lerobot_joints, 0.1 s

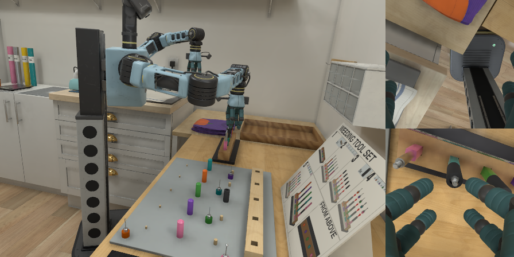R joints 81 45 -76 99 84 -98 -30, 492 -188 149, 0 0 -100, 14 99 0, 30, tips 18 -23 131, 19 23 131, -19 23 131, -19 -23 131. L joints 131 59 -107 115 -63 98 -35, 394 225 299, 0 0 -100, 0 -100 0, 112, tips 19 66 131, 19 -66 131, -19 -66 131, -19 66 131. Torso joints 622. Base. Camera 66 -1250 466, 22 93 -29, 98 -21 6
{"right_j1.pos": 80.7, "right_j2.pos": 45.0, "right_j3.pos": -76.5, "right_j4.pos": 98.5, "right_j5.pos": 84.3, "right_j6.pos": -97.6, "right_j7.pos": -29.8, "right_grip.pos": 26, "right_thumb_x.pos": 18.4, "right_thumb_y.pos": -23.1, "right_thumb_z.pos": 130.8, "right_index_x.pos": 18.6, "right_index_y.pos": 22.7, "right_index_z.pos": 131.1, "right_middle_x.pos": -18.6, "right_middle_y.pos": 22.8, "right_middle_z.pos": 131.2, "right_ring_x.pos": -18.6, "right_ring_y.pos": -22.6, "right_ring_z.pos": 130.8, "left_j1.pos": 131.4, "left_j2.pos": 58.7, "left_j3.pos": -106.9, "left_j4.pos": 115.2, "left_j5.pos": -63.0, "left_j6.pos": 98.3, "left_j7.pos": -34.6, "left_grip.pos": 100, "left_thumb_x.pos": 18.6, "left_thumb_y.pos": 66.1, "left_thumb_z.pos": 131.0, "left_index_x.pos": 18.6, "left_index_y.pos": -66.1, "left_index_z.pos": 131.0, "left_middle_x.pos": -18.6, "left_middle_y.pos": -66.1, "left_middle_z.pos": 131.0, "left_ring_x.pos": -18.6, "left_ring_y.pos": 66.1, "left_ring_z.pos": 131.0, "t1.pos": 621.9, "forward.pos": 0.0, "left.pos": 0.0, "turn_left.pos": 0.0}

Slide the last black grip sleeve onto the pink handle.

{"right_j1.pos": 82.4, "right_j2.pos": 55.3, "right_j3.pos": -73.0, "right_j4.pos": 103.7, "right_j5.pos": 88.1, "right_j6.pos": -101.2, "right_j7.pos": -32.8, "right_grip.pos": 27, "right_thumb_x.pos": 18.4, "right_thumb_y.pos": -23.2, "right_thumb_z.pos": 130.8, "right_index_x.pos": 18.6, "right_index_y.pos": 23.6, "right_index_z.pos": 131.3, "right_middle_x.pos": -18.6, "right_middle_y.pos": 22.0, "right_middle_z.pos": 130.4, "right_ring_x.pos": -18.6, "right_ring_y.pos": -22.1, "right_ring_z.pos": 130.3, "left_j1.pos": 131.5, "left_j2.pos": 58.6, "left_j3.pos": -106.9, "left_j4.pos": 115.3, "left_j5.pos": -63.0, "left_j6.pos": 98.3, "left_j7.pos": -34.5, "left_grip.pos": 100, "left_thumb_x.pos": 18.6, "left_thumb_y.pos": 66.1, "left_thumb_z.pos": 131.0, "left_index_x.pos": 18.6, "left_index_y.pos": -66.1, "left_index_z.pos": 131.0, "left_middle_x.pos": -18.6, "left_middle_y.pos": -66.1, "left_middle_z.pos": 131.0, "left_ring_x.pos": -18.6, "left_ring_y.pos": 66.1, "left_ring_z.pos": 131.0, "t1.pos": 621.9, "forward.pos": -0.1, "left.pos": 0.1, "turn_left.pos": 0.0}
